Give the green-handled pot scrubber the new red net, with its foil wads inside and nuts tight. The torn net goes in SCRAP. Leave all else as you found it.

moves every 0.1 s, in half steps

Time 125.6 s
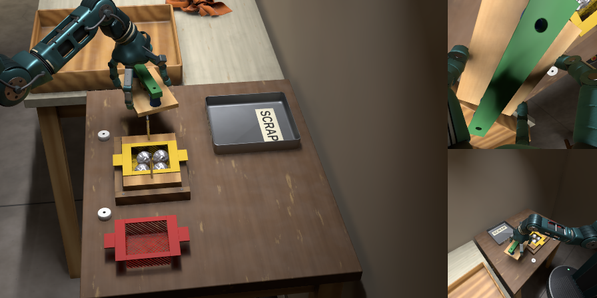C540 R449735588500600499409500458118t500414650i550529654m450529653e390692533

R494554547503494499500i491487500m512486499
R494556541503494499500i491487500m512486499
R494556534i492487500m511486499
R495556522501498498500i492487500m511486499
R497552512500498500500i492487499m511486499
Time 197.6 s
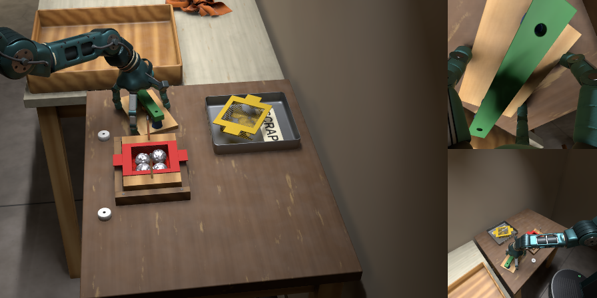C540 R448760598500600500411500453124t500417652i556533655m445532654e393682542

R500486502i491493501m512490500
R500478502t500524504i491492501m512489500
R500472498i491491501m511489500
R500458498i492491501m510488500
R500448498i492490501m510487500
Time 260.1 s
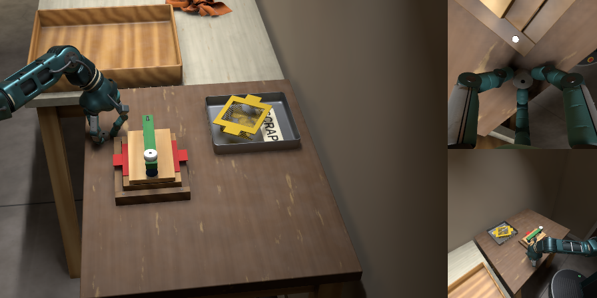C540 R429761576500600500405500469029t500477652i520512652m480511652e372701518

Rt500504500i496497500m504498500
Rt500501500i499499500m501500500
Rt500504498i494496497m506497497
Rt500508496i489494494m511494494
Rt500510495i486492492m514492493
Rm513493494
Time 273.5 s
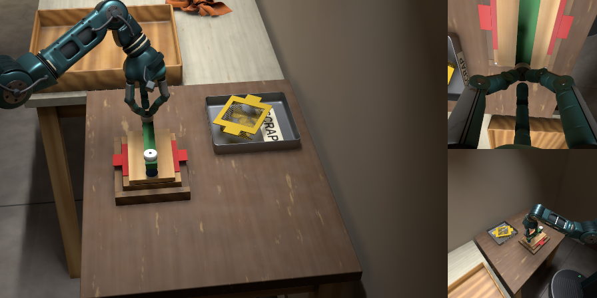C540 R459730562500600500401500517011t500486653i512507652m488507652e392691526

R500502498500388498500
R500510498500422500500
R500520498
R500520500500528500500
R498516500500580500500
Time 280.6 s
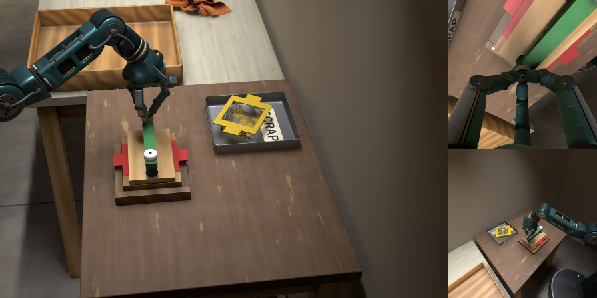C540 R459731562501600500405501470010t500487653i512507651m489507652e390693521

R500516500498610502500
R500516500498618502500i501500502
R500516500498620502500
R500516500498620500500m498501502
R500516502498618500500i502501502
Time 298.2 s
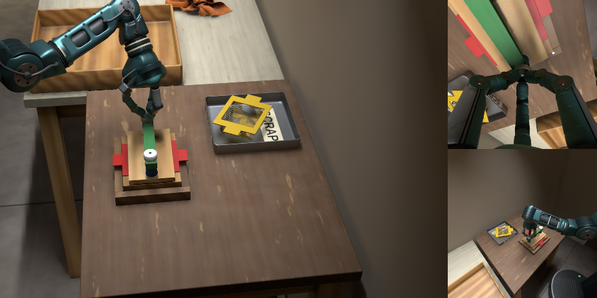C540 R459732562501600502437499578009t500486653i511506651m489506652e398683533

R500506500496582502500m498501502
R498498500496536502500
R498496500498474502500
R498496500500422500500i503502502m497502502
R496498498500394498500t500501499
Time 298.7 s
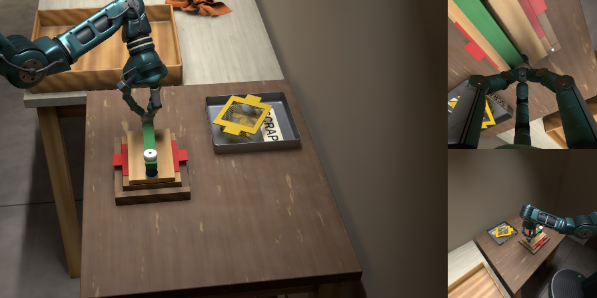C540 R459731563500600501437499578013t500486653i513508653m488507653e400682534

R498498498498386498500
R500500498498384498500i499500500m500500499
R502500500500384500500i498499499
R500502498500384500500m501499499
R502500498500388498500
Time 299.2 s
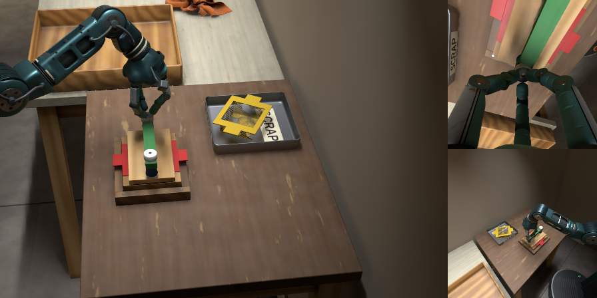C540 R459731562500600500401500486012t500486652i512507653m488507653e391692524

R500508498500422498500
R500516498
R498516500500530502500
R498516500500580502500
R500516500500610502500
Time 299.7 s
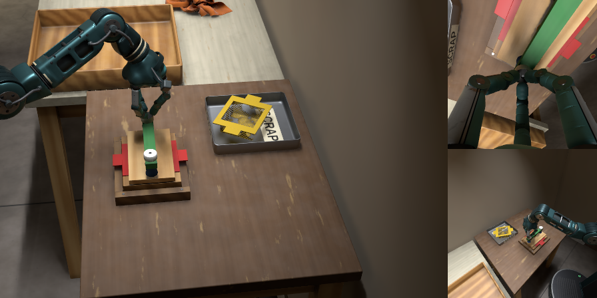C540 R459731562501600501400501496010t500486652i511506652m489506652e391693522

R500516502498618502500
R500516502498620502500m499501501
R500516502498620500500i502501501
R500516502498620500500
R500514502498616500500i502501502
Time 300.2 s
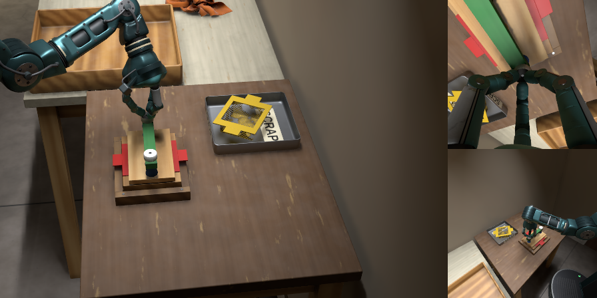C540 R459732562501600501445499584009t500486652i511506651m490506651e398683533

R500506500496582502500i503502502m497502502
R498498500496534502500t500501500
R498496500498474500500i504502503
R498496500500422500500m496502502
R498498498500394500500m498501501
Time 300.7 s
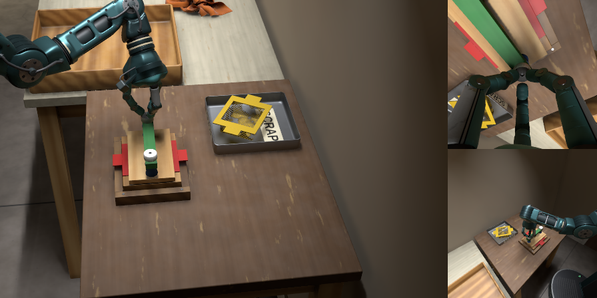C540 R459731563499600501437499577013t500486653i513508654m487508653e400682534

R498498498498386498500m501500500
R500500496498384498500
R500500498500384498500i499499499m502499499
R500502498500384500500
R500502498500388500500
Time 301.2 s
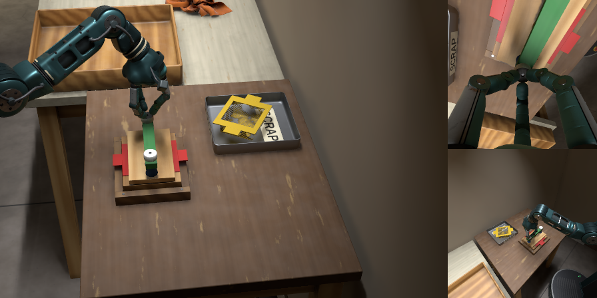C540 R459731562500600500401500486012t500486652i513507653m488507653e391692524

R502508498500422498500
R500516500
R500516500500530500500
R500518500500580502500
R500516502500610502500
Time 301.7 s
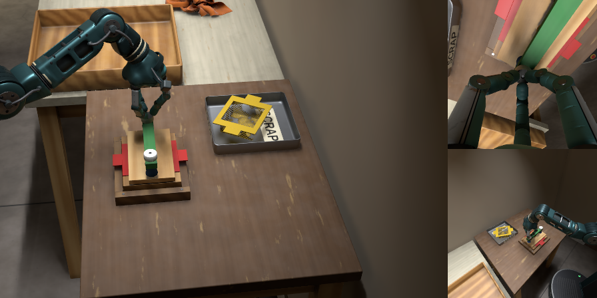C540 R459732562501600501400501496010t500486652i511507652m488507652e391693522

R500516502500618502500
R500516502498620502500
R500516502498618502500m499500501
R500516502498620500500
R500516502498616500500
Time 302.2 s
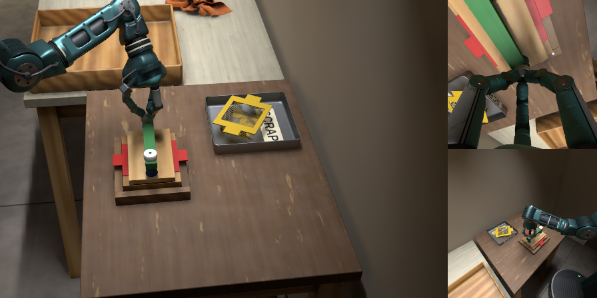C540 R459732562501600501445499584010t500486653i511506651m489506652e398683533

R500516502496582500500
R500514500496538502500i502501502m498501502
hold
R498514500498504500500i503502502m497502502
hold
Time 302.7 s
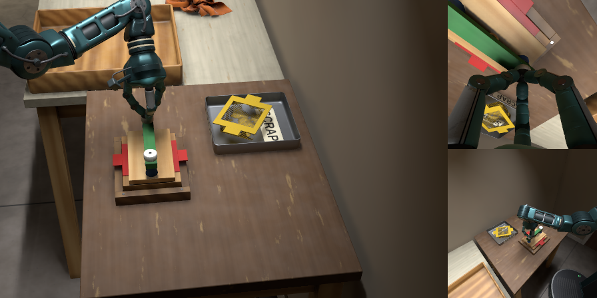C540 R459732562501600501468500595009t500486653i511506652m489506652e403678537

Ri503502503
Ri504502503m496502503
R498508502
R498498502498498502500
R500498502498464502500i505503503m495503502
R500498502500420500500
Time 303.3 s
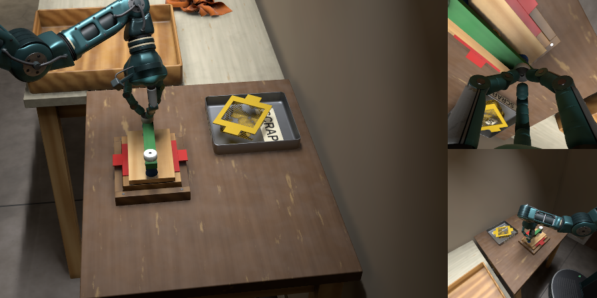C540 R460731563499600501453499588014t500486653i513508654m486508654e402679536

R498500498500394498500i502501501m499500500
R496500494498386498500i501501500m502499499
R498500494498384498500
R502502498500384498500i500500499m502499499
R502502500500386500500i498499499
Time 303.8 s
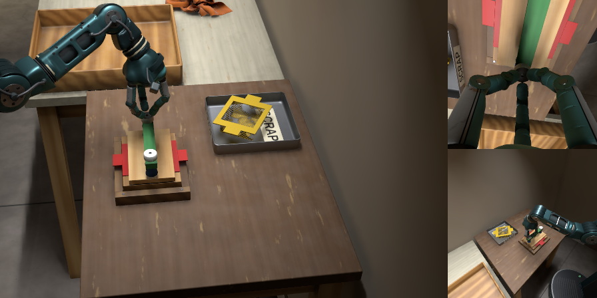C540 R459731562500600500400500507013t500486652i514508653m487507653e392691526

R502502498500388500500i498499499m501499499
R500506500500422498500i498499499
R500516500
R498518500500528500500
R498516500500580502500
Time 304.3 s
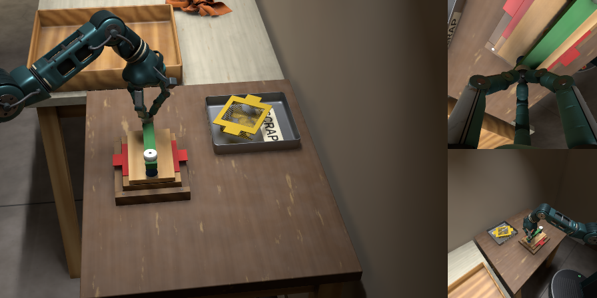C540 R459732562501600500403501477010t500486653i511506651m489507651e390693521

R500516500500610502500m500500501
R500516502500618502500
R500516502498618502500i501501502
R500516502498620502500i502501502
R500516502498620500500m498501502
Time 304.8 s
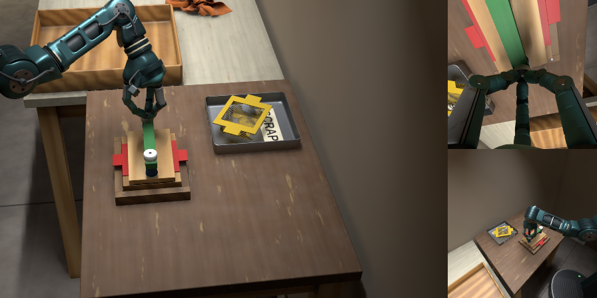C540 R459732562500600501429499571009t500486653i510506651m490506651e396686531

R500516502498616500500i503502502
R500508500496582500500m497502503
R498498500496536502500i504502503
R498496500498474502500m496503503
R498498500500422500500i504502502m495503502
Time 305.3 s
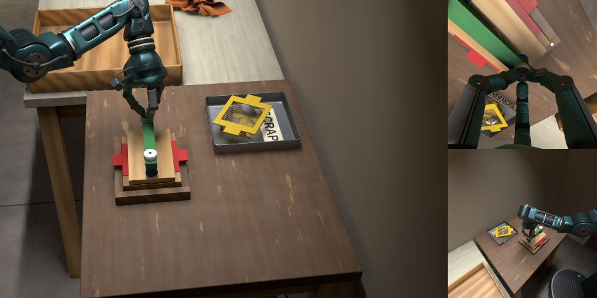C540 R460731563500600501460499592012t500485653i512507653m489507653e402679536

R498500498498394500500t500502499i502501501
R498500496498386498500m500500499
R500500496500384498500t500499500m502499498
R500500498500384498500t500499500i499500499
R502502498500384500500
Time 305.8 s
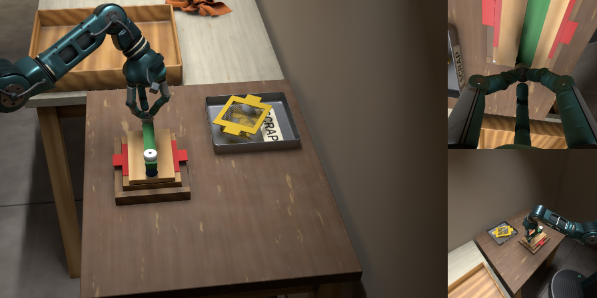C540 R459731563500600500400500507012t500486652i513508653m488507652e392691526

R502502498500388500500i499499499
R500508498500422498500
R500516500
R498516500500528500500
R500516500500580502500
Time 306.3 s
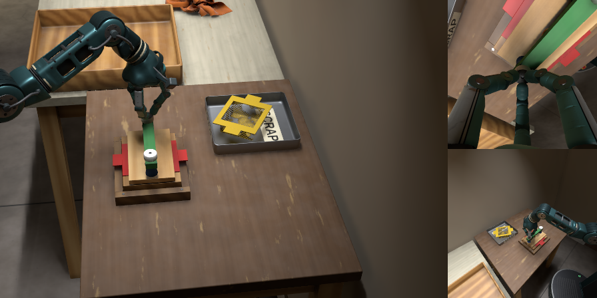C540 R459732562501600500403501477010t500486652i511506651m488507651e390693521

R500516502500610502500m500500501
R500516504500618502500
R498514504498620502500
R498514504498620502500i503502503m497502503
R500514502498620500500t500500501i504503503
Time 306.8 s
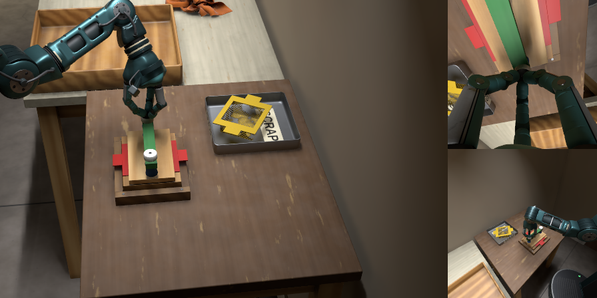C540 R459732562500600501422499563006t500486652i509505651m491505651e396686531

R498514500498616500500i505503504m495503504
R498514498496582502500i506503504m494504504
R496514498496538502500m493504503
Ri507504504
Rm492505504
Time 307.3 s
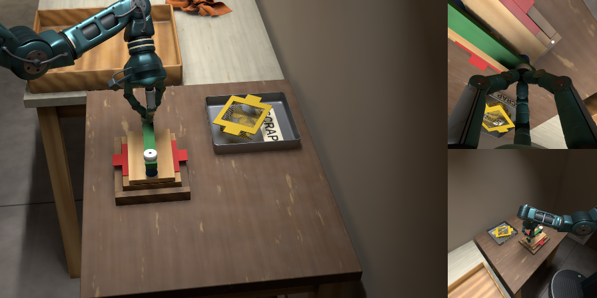C540 R460732562501600501468500595007t500486653i509505651m491505651e403678537

R496514500i509505504m491505504
R496510500t500494500i515509504m485509503
R496502500498500502500t500486499i522513503m478513502
R498500502498466502500t500483499i526515502m475515501
R498502502498420500500t500491499i523514501m490506499
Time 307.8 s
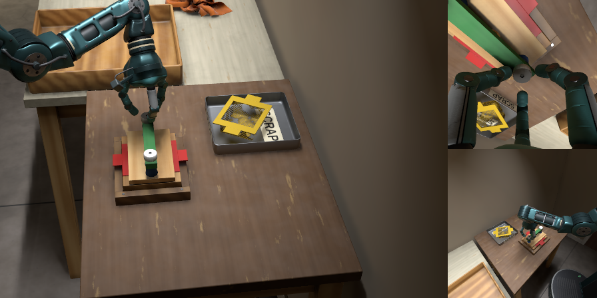C540 R460732563500600500453500588049t500471652i530517654m470518653e402679536

R498500498500392500500t500498500i502501499m502499499
R496500496500386500500i493496499m507496500
R498500496500386498500i490494499m506497500
R500504498500384498500
R502508498500384500500
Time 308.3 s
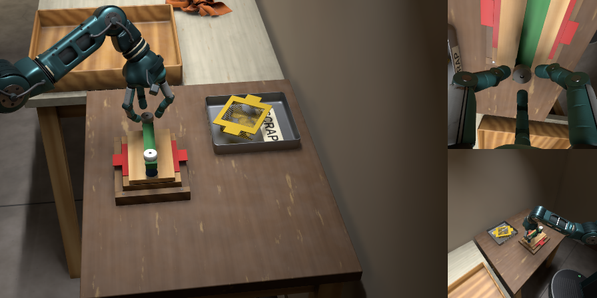C540 R459732562500600500400500507041t500472652i525515653m475514653e392691526

R502512498500388500500
R502512500500424498500
R500512500500470498500
R500510500500502500500
R498508500500510500500
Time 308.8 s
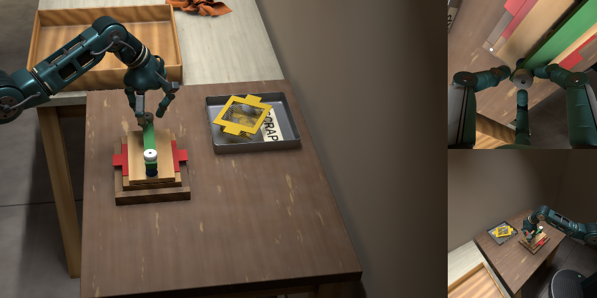C540 R459735562500600500406500467040t500472652i525514652m475514653e390694520

R500504500500508500500
hold
hold
Rt500504501i497498501m504497500
Rm505497500
Rt500505500i496498500
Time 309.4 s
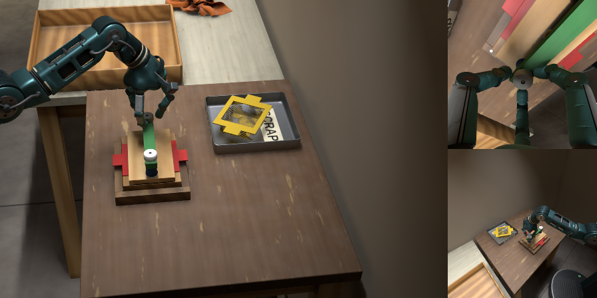C540 R459735562501600499405500469035t500475653i523514653m478513653e390694520

Rt500506500i495497500m501499500
Rt500506500i495497500
Rt500505500
Rt500501499i495497500
Rt500508496i491495496m511494495
Rt500517492i481489489m522488489
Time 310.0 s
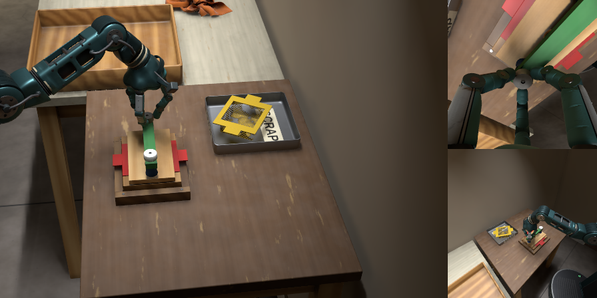C540 R459735562501600500405500469028t500480653i519511653m479512653e390694521

Rt500525487i472484481m531482480
R500504500500506500500t500524487i472484481
R500504500500520500500
R500504500500534500500
R498502500500540500500m526485484
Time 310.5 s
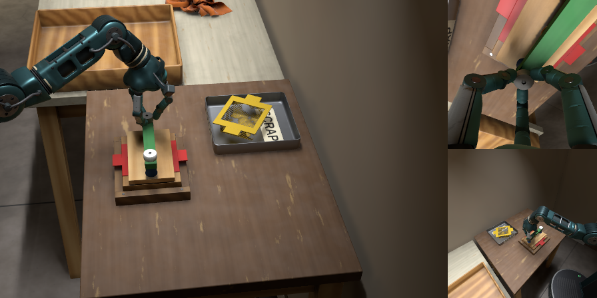C540 R459735562500600500401500483023t500482652i518511652m482510651e390694521

R498504500500540500500
R498504502500540500500
R498504500500540502500
R498504502500540502500
R498504502500542500500
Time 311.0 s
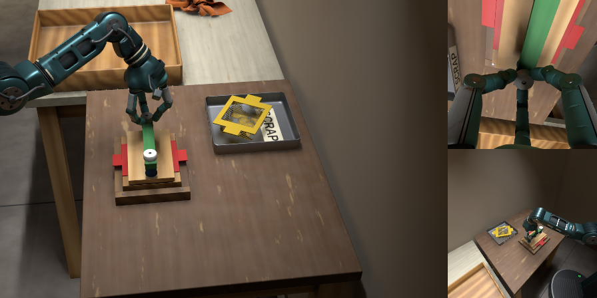C540 R460735562500600500401500513023t500482652i518511652m482510651e391692525

R498504502500542500500
R498504502500536500500
R498504502500526500500
R498504502500520500500
R498504502500516502500
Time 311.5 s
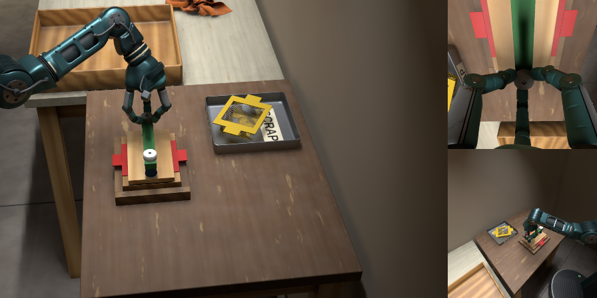C540 R460735562500600500408500540023t500482652i519511652m482510651e393690528

R498504502500514502500
R498504502500514500500
R498504502500514500500
R498502502500516500500
R498504502500516500500i472483481m525486484
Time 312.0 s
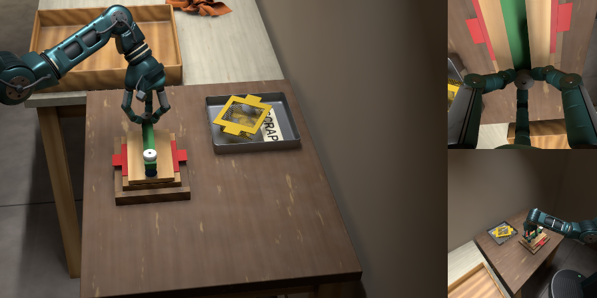C540 R460735562500600500413500549023t500482652i519511652m483510651e394688529

R498504502500514500500
R498502502500514502500
R498502502500514502500i472482481m526486484
R498504502500518500500i472482481m526486484
R496502502500528500500i472482481m526487484
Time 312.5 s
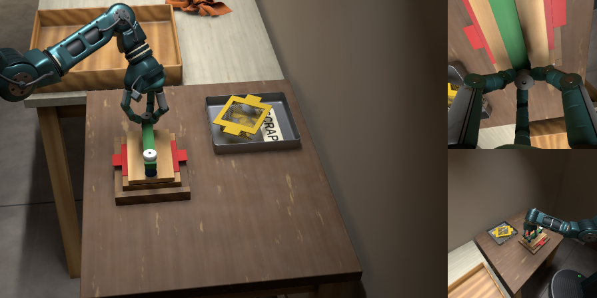C540 R460735562500600500421500561023t500482652i519511652m483510651e395687530

R498502502500536500500i472482481m525487484
R496504504500540502500i472482480m525487484
R496504504500538502500i472482480m525487484
R496504504500528500500i472482480m525487484
R498504504500520500500t501521488i472481480m525487484
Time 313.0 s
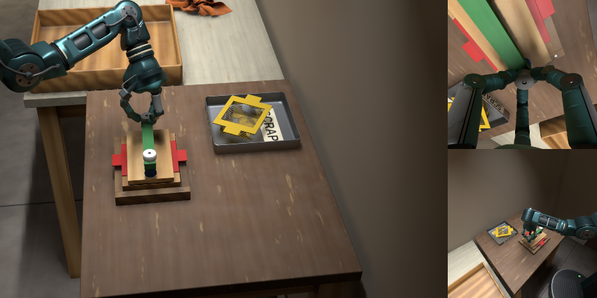C540 R460735561501600500440500580023t500483651i519511652m483510651e398683533

R498504504500516500500t501521489i472481481m525487485
R498504504500516502500t501521489i472481481m525487485
R498504506500516502500t501521489i472481481m525488485
R498504506500520502500t501521488i472481480m526488484
R498504504500528500500t501521488i472481480m525488484
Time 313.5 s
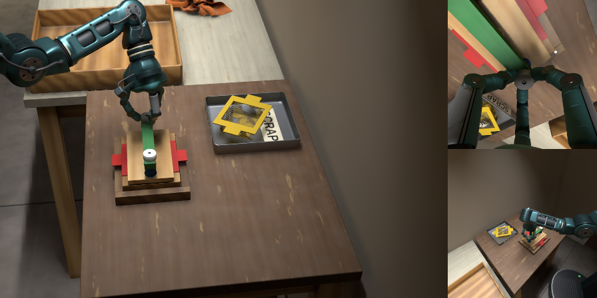C540 R459735561500600499452500588023t500483651i519511652m483510651e400681535

R498504504502536500500t501521489i471481480m526488485
R498504504502540500500t501522489i471481480m525488485
R498504504500542502500t501522489i472481480m525488485
R498504504500542502500t501522488i472481480m525488485
R500502502500498500500t501522488i472481480m525489485
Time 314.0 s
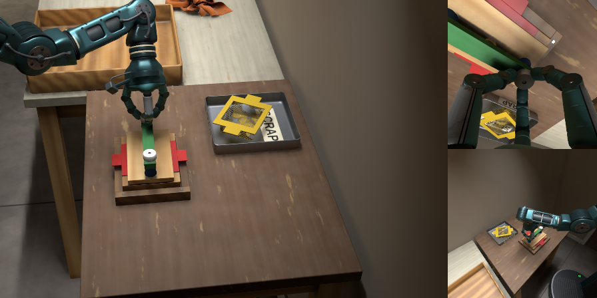C540 R459735561500600500479501598023t500483652i519511652m483510651e405676537

Rt501521488i472481480m525489485
Rt501520489i472480480m525489485
Rt501520489i472480480m525489485
Rt501521489i472480480m525489485
Rt501521489i472480480m525489486
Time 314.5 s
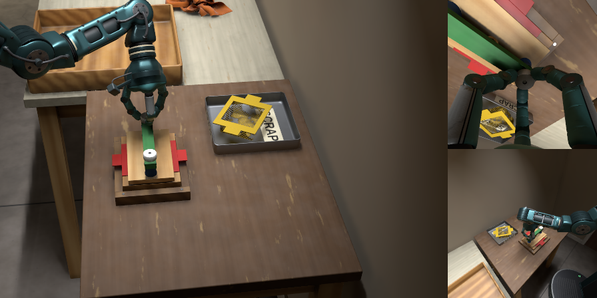C540 R460735561501600500472500596023t500483651i519511652m483510651e403677537

Rt501520489i471480480m525489486
Rt501520489i471480480m525489486
Rt501520489i471480480m525489486
Rt501520489i471480480m525490486
R500500502t501520489i471480480m525490486
Rt501520489i471480480m525490486
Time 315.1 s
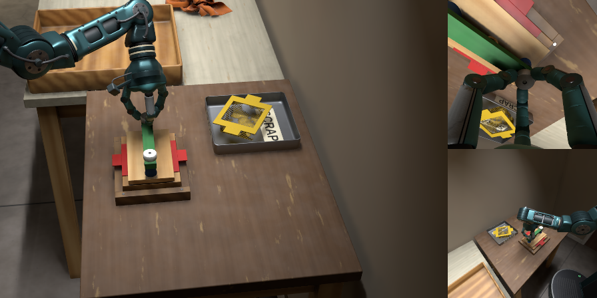C540 R460735561500600500472500596023t500483651i519511652m483510651e403678536

Rt501520489i471480480m525490486
Rt501520489i471480480m525490486
Rt501513494i482487490m516494493
Rt500502499i496498499m503499499
R500500504t500499500i501500500m499500500
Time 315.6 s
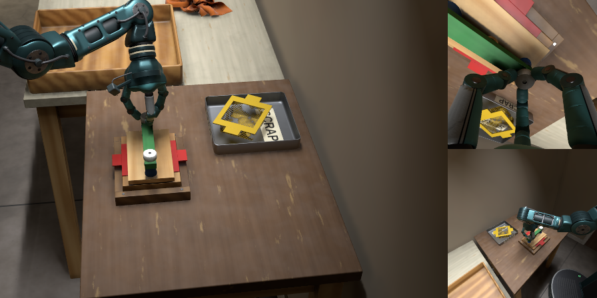C540 R460735561500600500472500596025t500482652i520512652m482510652e403678536

Rt500499500m499501500
Rt500499500i501501500m499501500
Rt500498500i501501500m498501500
Rt500491500i506503500m494503500
Rt500489500
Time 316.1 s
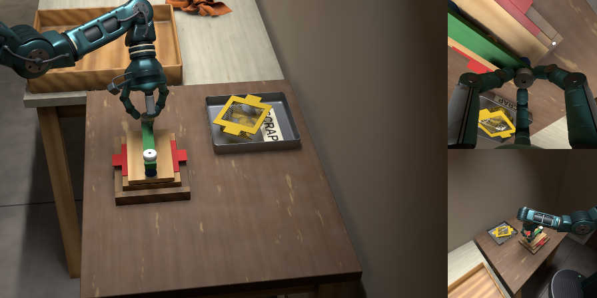C540 R460735562500600500472500596032t500478652i523513652m479512652e403677537

Rt500489500i504502500
Rt500492500i499500500
Ri499499500
hold
R500492500502500498500t500503500
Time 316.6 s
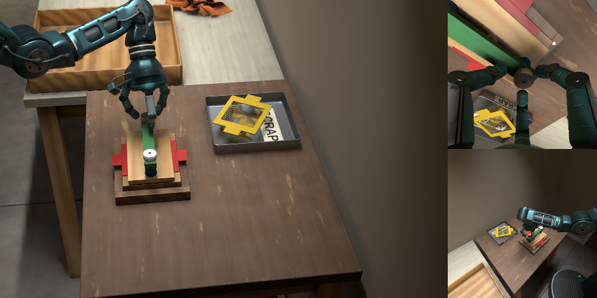C540 R460735562501600500472500596044t500466652i525515652m475514652e403677537

R498470500506500492500t500504501
R499454490507490490500m499500500
R502454472502468498500
R507466451494446506500t500501500
R509482441492432508500
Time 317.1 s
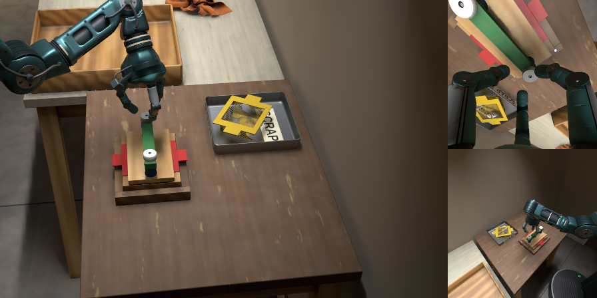C540 R460726555502600502448499585042t500470653i525515652m475515652e400683532

R510496435494426504500
R510502433498424502500
R508502435498424500500
R506500436500426500500
R506502436500426500500
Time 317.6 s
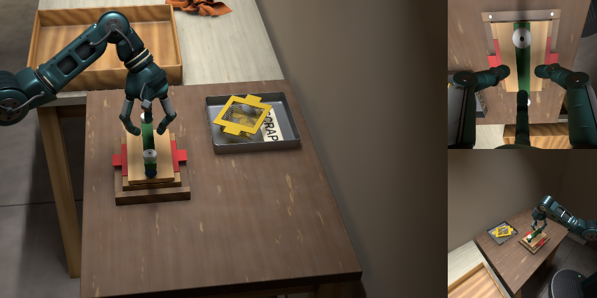C540 R463726539499600500406499535042t500471653i525515652m475515652e393693518

R508502435500426500500
R509508443500432498500
R508520457500450498500
R502528474500470500500
hold
